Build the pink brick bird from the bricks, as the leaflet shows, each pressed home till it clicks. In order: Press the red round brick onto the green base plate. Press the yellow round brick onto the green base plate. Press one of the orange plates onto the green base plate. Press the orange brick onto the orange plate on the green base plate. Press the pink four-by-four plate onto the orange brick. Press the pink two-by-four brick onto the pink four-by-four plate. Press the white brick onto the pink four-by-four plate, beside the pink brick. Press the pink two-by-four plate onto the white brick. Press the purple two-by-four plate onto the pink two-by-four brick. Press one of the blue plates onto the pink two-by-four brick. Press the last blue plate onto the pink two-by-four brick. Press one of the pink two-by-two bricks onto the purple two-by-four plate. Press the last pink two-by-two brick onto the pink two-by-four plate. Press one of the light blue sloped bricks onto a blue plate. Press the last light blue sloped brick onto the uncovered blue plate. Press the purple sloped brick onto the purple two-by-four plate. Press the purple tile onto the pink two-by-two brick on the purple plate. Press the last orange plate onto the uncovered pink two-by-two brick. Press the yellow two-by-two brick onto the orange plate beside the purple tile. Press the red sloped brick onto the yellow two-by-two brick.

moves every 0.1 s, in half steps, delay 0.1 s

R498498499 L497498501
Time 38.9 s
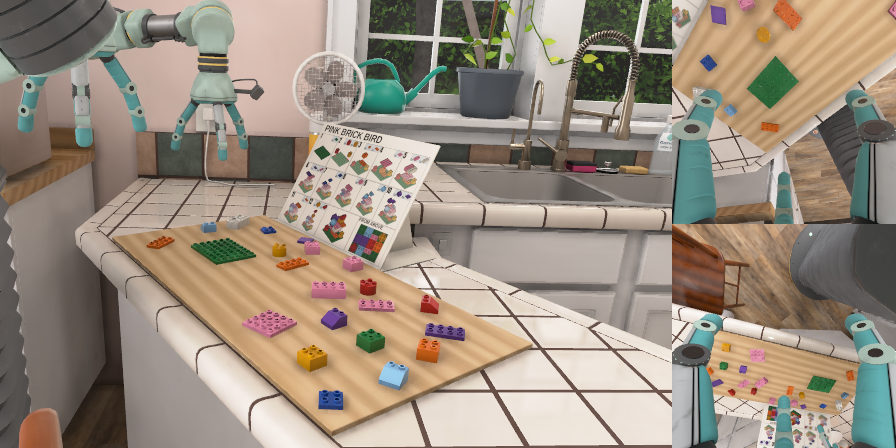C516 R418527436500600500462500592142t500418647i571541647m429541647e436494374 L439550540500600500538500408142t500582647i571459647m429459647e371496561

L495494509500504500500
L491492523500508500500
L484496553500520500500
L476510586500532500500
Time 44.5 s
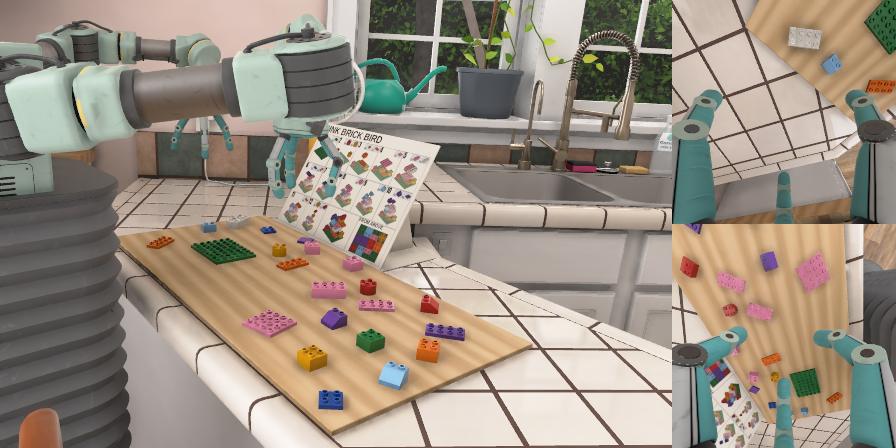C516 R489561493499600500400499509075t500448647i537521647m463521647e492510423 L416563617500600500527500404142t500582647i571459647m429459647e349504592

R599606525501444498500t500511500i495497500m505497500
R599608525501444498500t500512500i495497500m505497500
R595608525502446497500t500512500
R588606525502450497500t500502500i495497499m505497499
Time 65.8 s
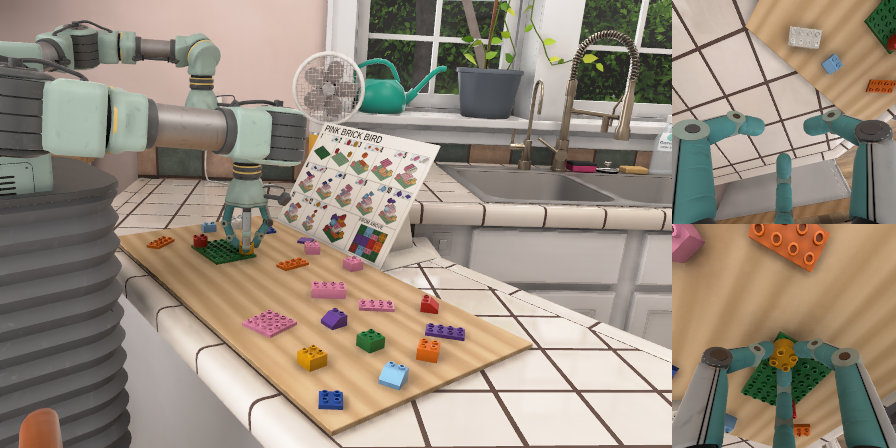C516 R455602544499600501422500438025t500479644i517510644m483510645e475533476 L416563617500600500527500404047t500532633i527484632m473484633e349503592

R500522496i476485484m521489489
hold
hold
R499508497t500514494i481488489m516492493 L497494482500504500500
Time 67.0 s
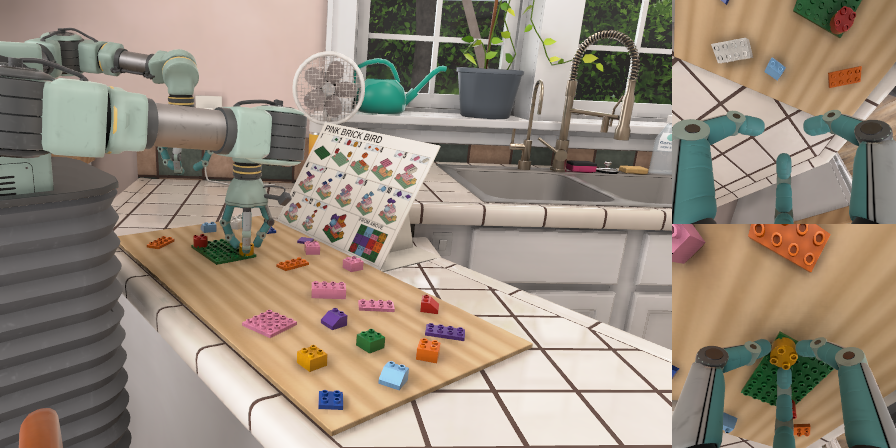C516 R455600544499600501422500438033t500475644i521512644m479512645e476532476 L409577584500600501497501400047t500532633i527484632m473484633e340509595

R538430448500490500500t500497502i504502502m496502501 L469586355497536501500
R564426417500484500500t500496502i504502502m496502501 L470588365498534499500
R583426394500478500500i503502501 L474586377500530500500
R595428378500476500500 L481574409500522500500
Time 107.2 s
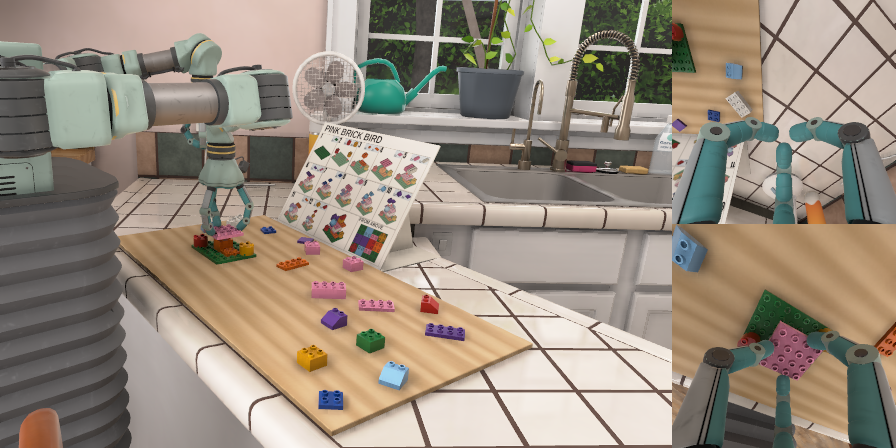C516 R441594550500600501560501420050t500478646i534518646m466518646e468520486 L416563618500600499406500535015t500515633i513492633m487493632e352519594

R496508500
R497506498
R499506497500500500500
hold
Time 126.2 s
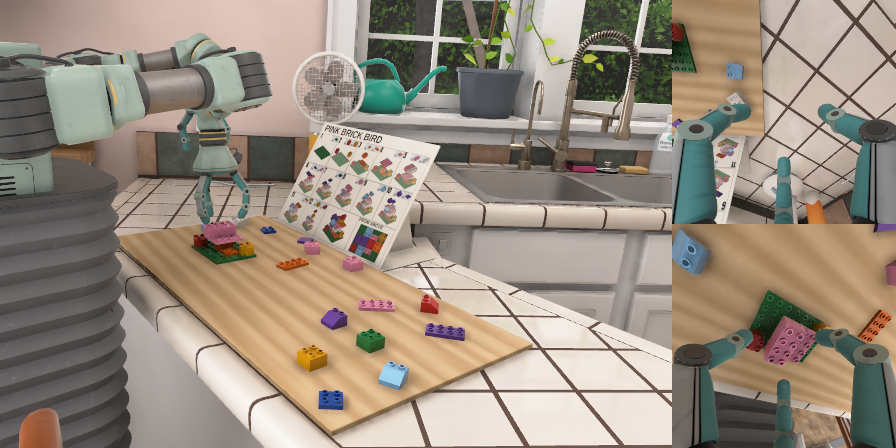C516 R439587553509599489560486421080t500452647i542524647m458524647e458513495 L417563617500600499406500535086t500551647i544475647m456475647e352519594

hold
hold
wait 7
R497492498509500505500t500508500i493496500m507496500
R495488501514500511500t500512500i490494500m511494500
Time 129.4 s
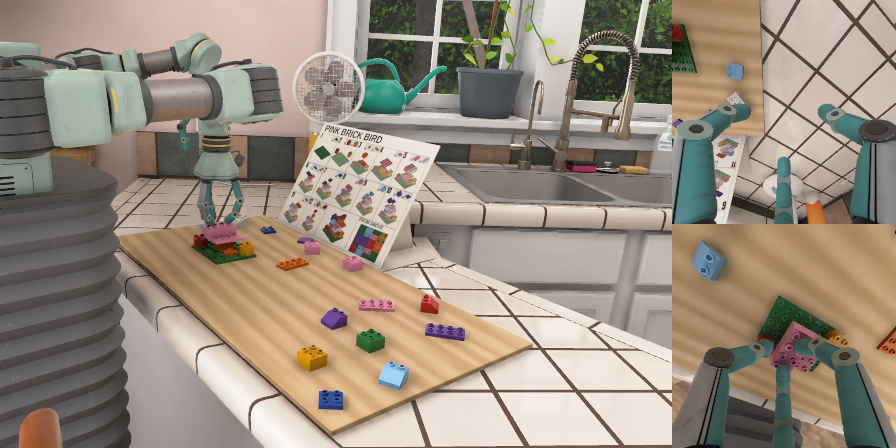C516 R437591554500600500559500420028t500477647i519510646m482509644e464519490 L416563617500600500406500535086t500551647i544475647m456475647e352519594

hold
Ri505504503m494506505
Ri506506505m492507506
Ri507506505m491508506
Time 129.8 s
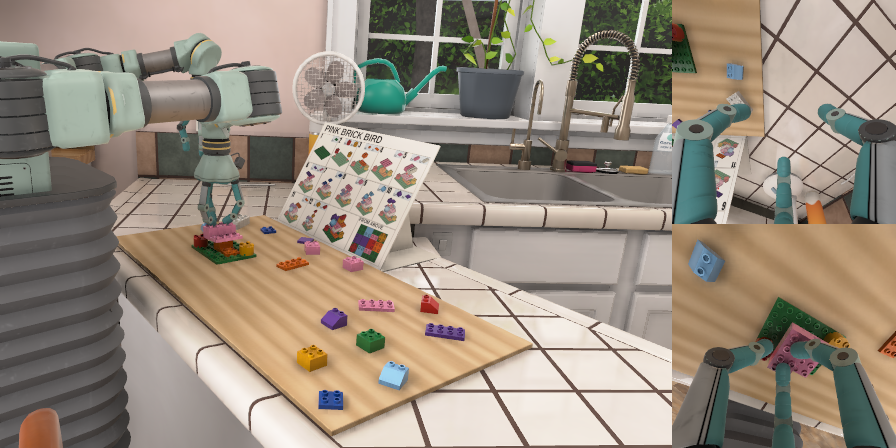C516 R437592554501600500559500420023t500477647i516508643m485508643e464519490 L416563617500600500406500535086t500551647i544475647m456475647e352519594

Ri508507506m490509507
R502528492i510508506m489510507
Rm488510507
R502524492t500502499i504503503m495504503
R502516492t500506498i499499501m501500501
R502508492t500510496i494496498m506497498
R501500494t500510496i491495497m509496497
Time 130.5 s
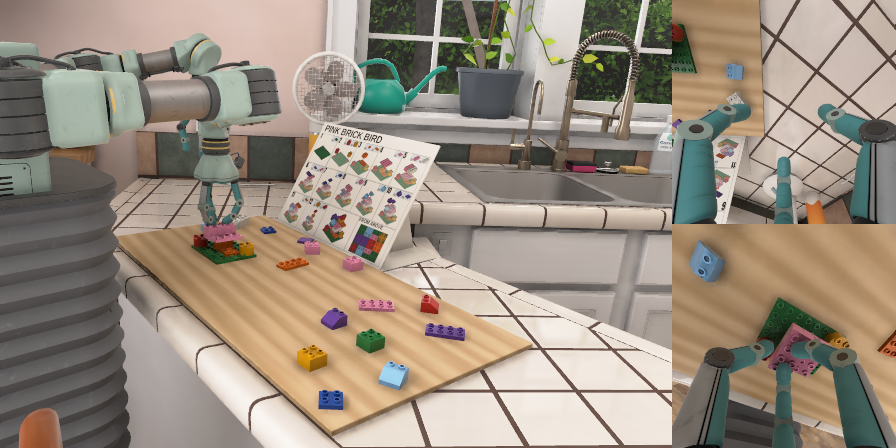C516 R437592554501600500559500420020t500480646i515508644m485507644e464519490 L417563617500600499406500535086t500551647i544475647m456475647e352519594

R498492496
R498484496t500493503i505506504m495505504
R497478498i507507504m494507504
R498474496i508507505m492507505
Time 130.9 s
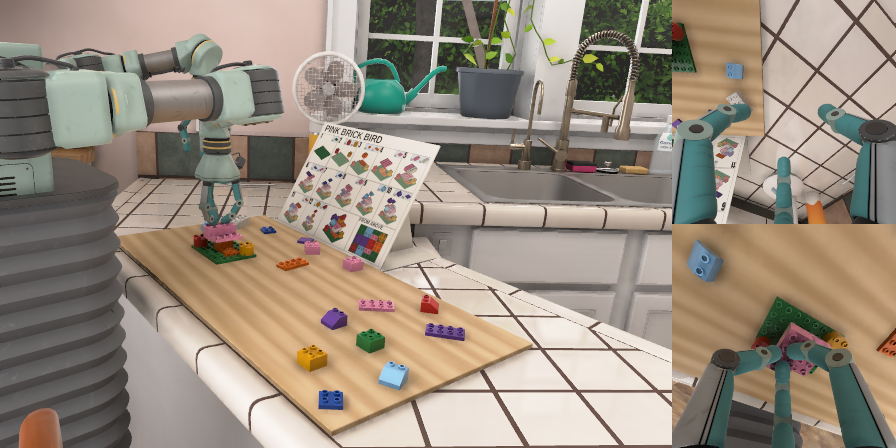C516 R438591554500600500559500420015t500484644i514507644m486507644e464518490 L417564617500600499406500535086t500551647i544475647m456475647e352519594

R499476497m497502501
Ri501500500
R499490497i499498499
Ri498498499
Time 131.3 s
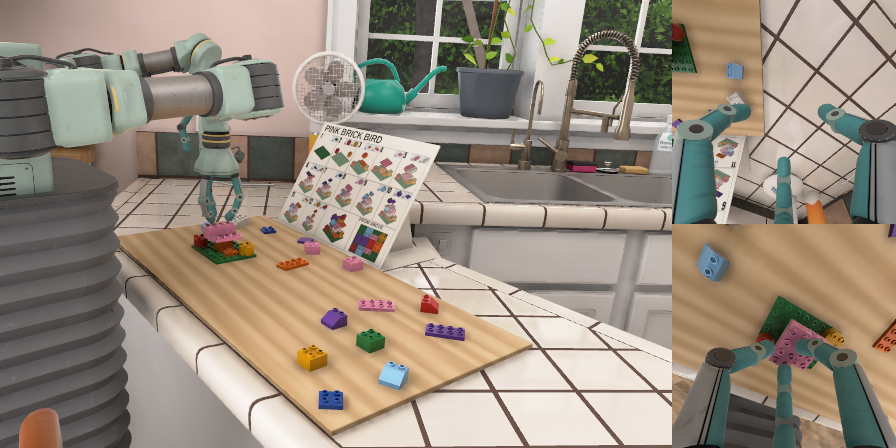C516 R437588554500600500559500420027t500479646i519512648m482511647e464516490 L417563617500600499406500535086t500551647i544475647m456475647e352519594

hold
hold
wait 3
R514484485500496500500 L510506487
R532468470500490500500e524490475 L525520478
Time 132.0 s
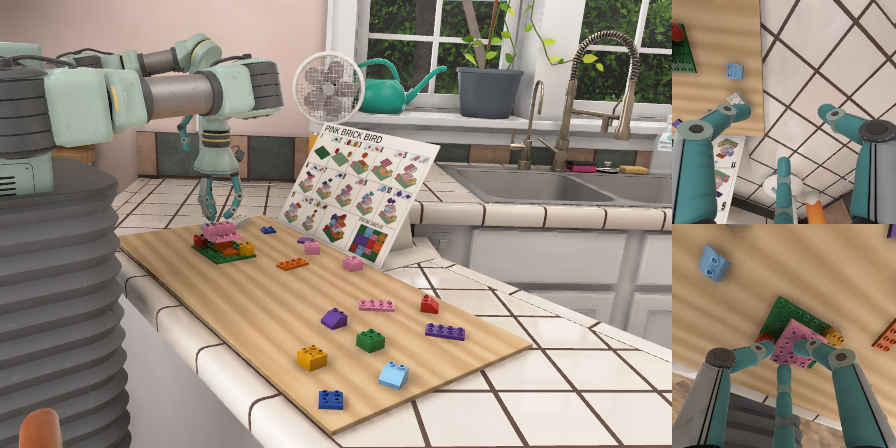C516 R437588554500600500560500420026t500479646i518510647m482511647e464516490 L417564617500600499406500535086t500551647i544475647m456475647e352519594

R565450443500482500500e551470440 L546552463
R591442420500476500500e566464418 L563582450
R613438403500472500500 L575608442
R621442393500468500500 L577618439e567570471
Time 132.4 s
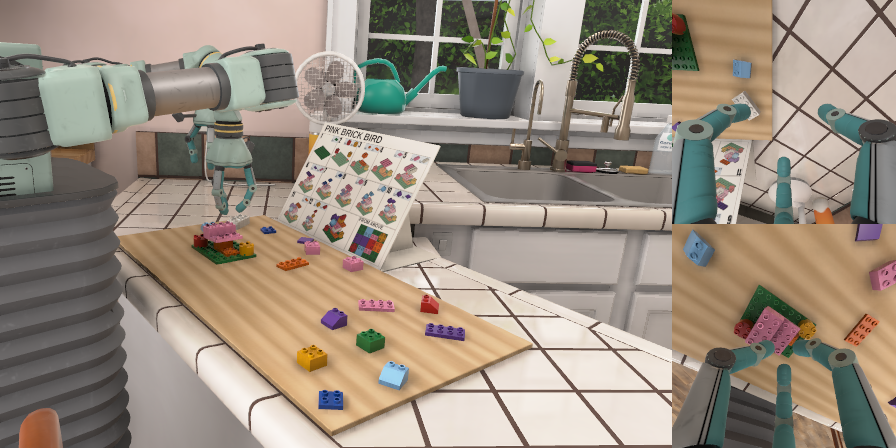C516 R450580544500600500569500427026t500479646i518510647m482511647e474510478 L426575611500600499406500535086t500551647i544475647m456475647e359527591

R622446392500468500500 L571616445
R623450390499468502500 L560606452501498498500
R622452392499468502500 L542582465
R625454391498466499500 L527558474
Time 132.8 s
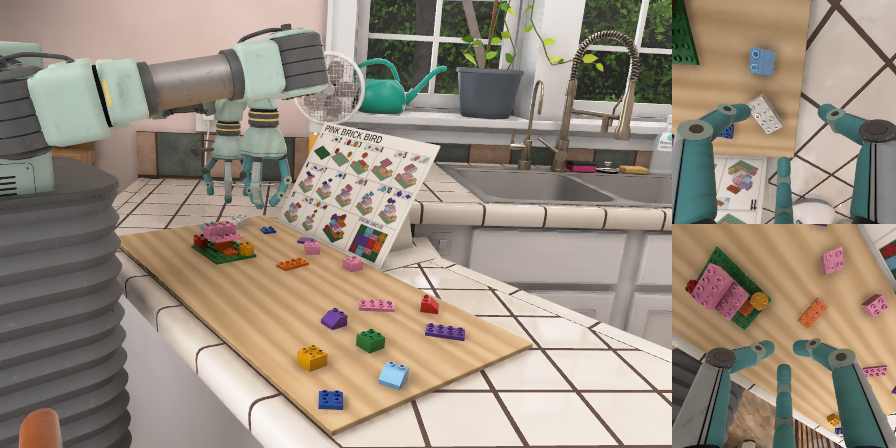C516 R470571527500600500581500441026t500479646i518510647m482511647e484503457 L436593603500600499406500535086t500551647i544475647m456475647e368537587

R625458391498466499500 L513532487
R625460391498466499500
R625464391500466500500
R625466391500466500500 L498496499500500500500
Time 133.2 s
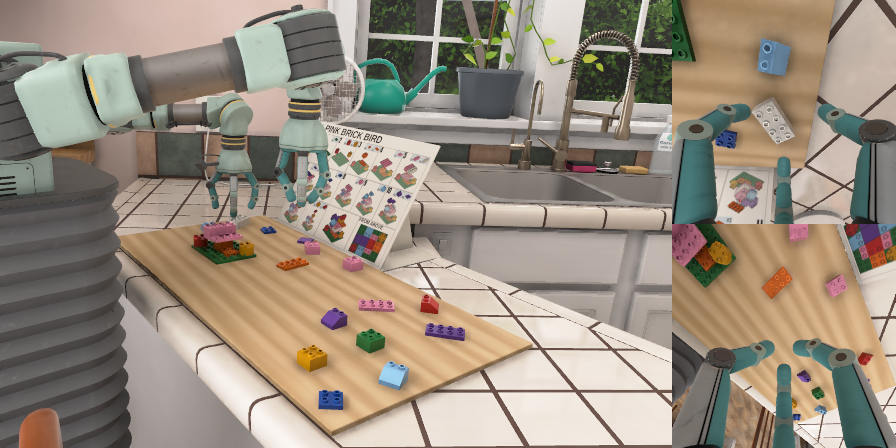C516 R491565509500600500590500457026t500479646i518510647m482511647e488499438 L438597602500600500406500534086t500551647i544475647m456475647e369540585

R620474395500468500500 L497496498
R610482403498470499500
R583494424498476499500
R556504447498484499500
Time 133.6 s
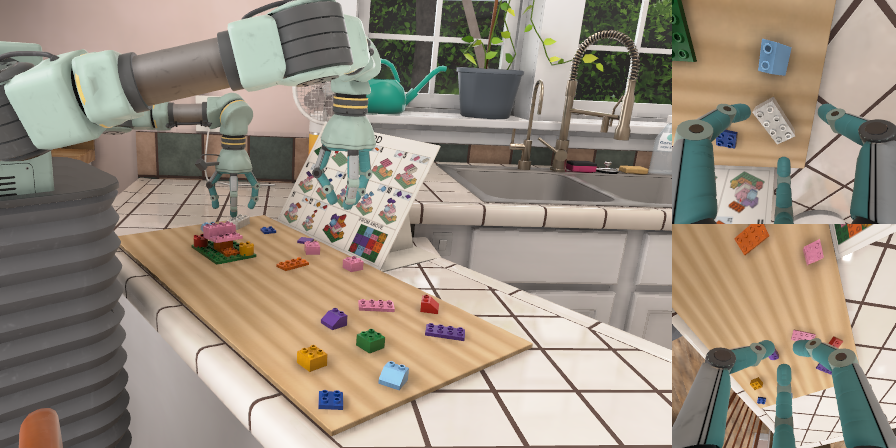C516 R509562493499600500596501473026t500479646i518510647m482511647e489498425 L438597601500600500406500534086t500551647i544475647m456475647e369539585

R528506473
hold
hold
hold
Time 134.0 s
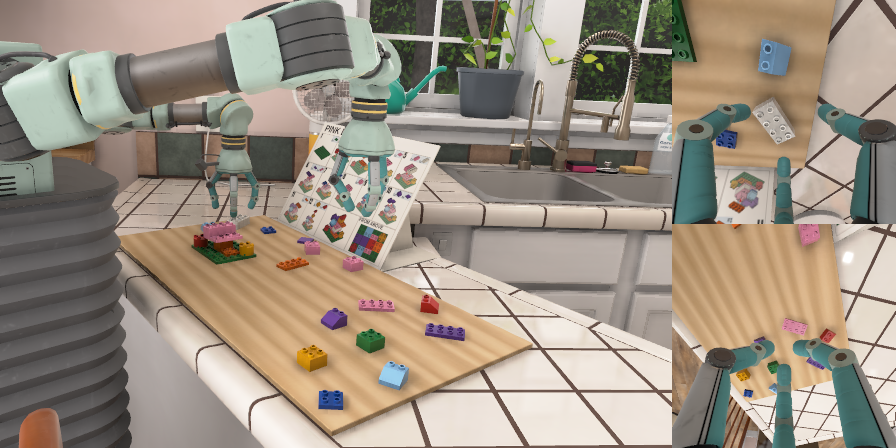C516 R513563490500600500597500476026t500479646i518510647m482511647e489498423 L438597602500600500406500534086t500551647i544475647m456475647e369539585

hold
hold
hold
R493496503 L497498501
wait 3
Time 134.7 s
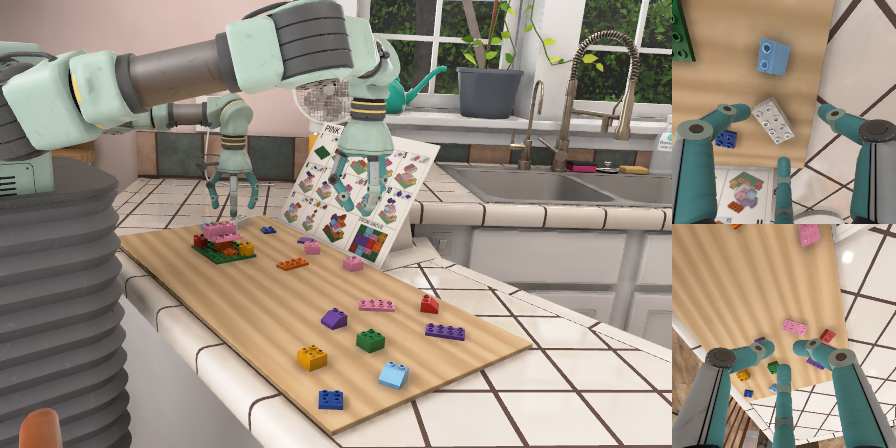C516 R513563490500600500597500476026t500479646i518510647m482511647e489498423 L438597602500600500406500534086t500551647i544475647m456475647e369539585

hold
L497504498
L498514496
L498526496
L498532496
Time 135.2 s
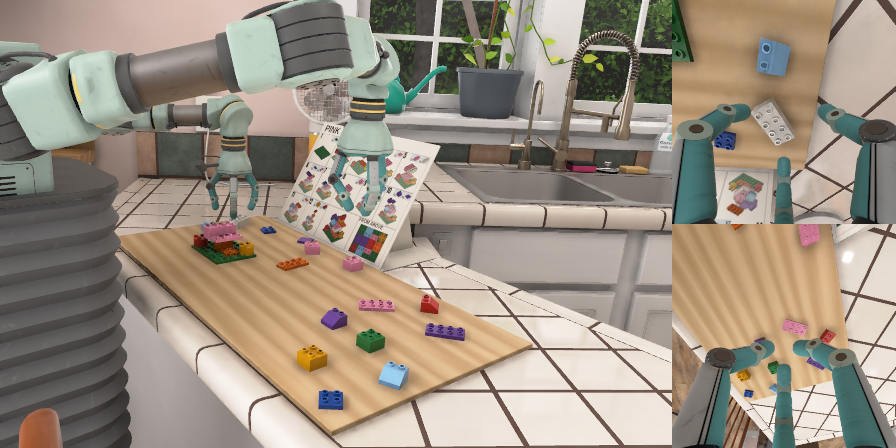C516 R513563490500600500597500476026t500479646i518510647m482511647e489498423 L438599602500600500406500534086t500551647i544475647m456475647e369541585

L497530498
L497522498
hold
L497504498
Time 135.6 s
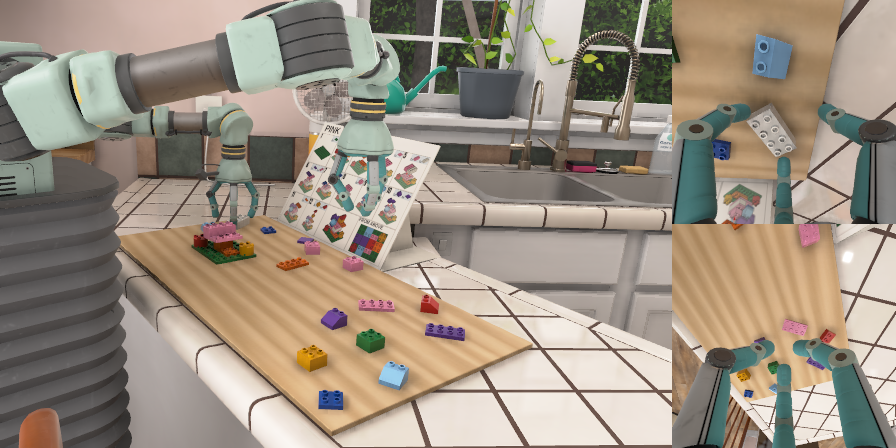C516 R513563490500600500597500476026t500479646i518510647m482511647e489498423 L438604601500600500406500534086t500551647i544475647m456475647e369543584

hold
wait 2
Lt500496500i496502500m504502500
Lt500488500i490506500m510506500
Lt500488500i490506500m510506500
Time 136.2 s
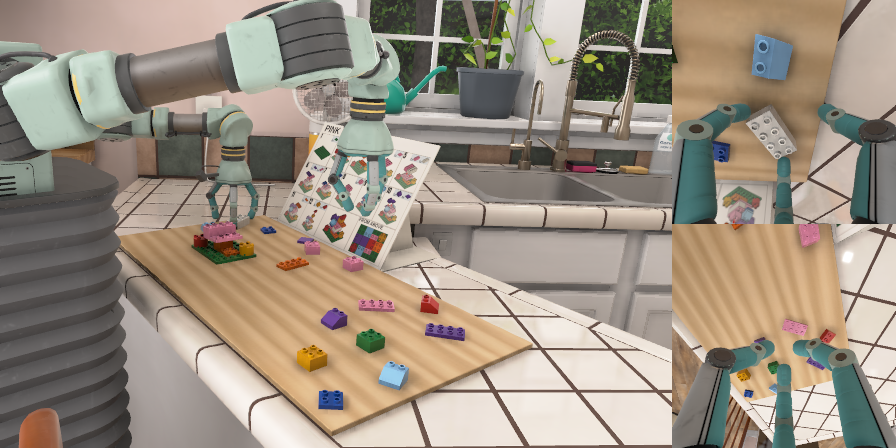C516 R513563490500600500597500476026t500479646i518510647m482511647e489498423 L438604601500600500406500534082t500549647i542476647m458475647e369544584

Lt500488500i489506500m510506500
Lt500489500i500499500m499499500
Lt500496499i491503498m508503498
Lt500491496i481509494m520509494
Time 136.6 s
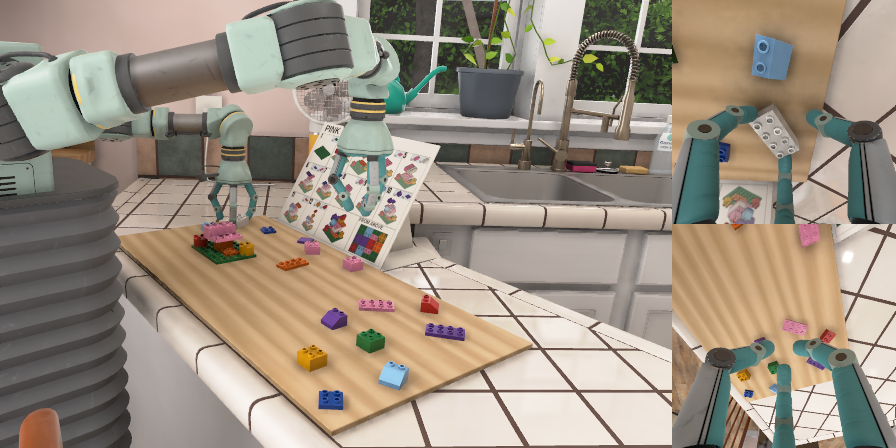C516 R513563490500600500597500476026t500479646i518510647m482511647e489498423 L438604601500600500406500534065t500533647i538480647m461480647e369543584

Lt500485493i470516489m530516489
Lt500484494i468515488m532515488
Lt500490496
Lt500497499
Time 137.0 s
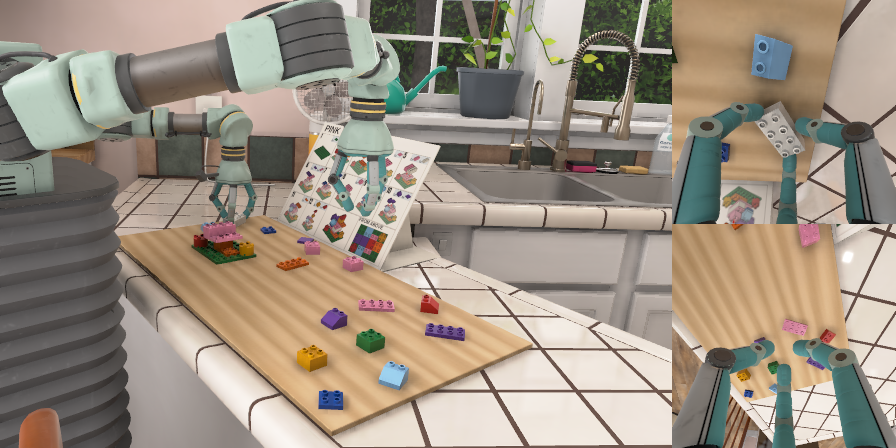C516 R513563490500600500597500476026t500479646i518510647m482511647e489498423 L438604601500600500406500534048t500520641i537490645m463489645e369544584

Lt500499500i470507490m530507490
Li470506490
Lm530506490
hold
